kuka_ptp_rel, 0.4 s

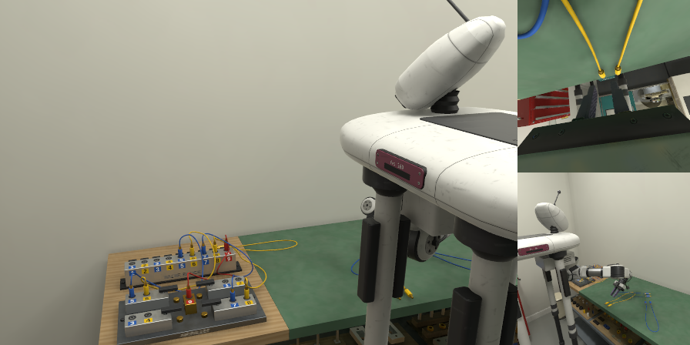R joints 67 98 -115 104 124 -103 39, 527 -135 62, -76 10 -64, -13 -99 0, 26. Torso joints 667. Base. Camera -588 589 774, 93 -24 -29, -26 -96 -2

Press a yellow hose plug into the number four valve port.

PTP_REL {A1 0.40, A2 -0.23, A3 -0.26, A4 0.61, A5 -0.41, A6 0.37, A7 0.18}
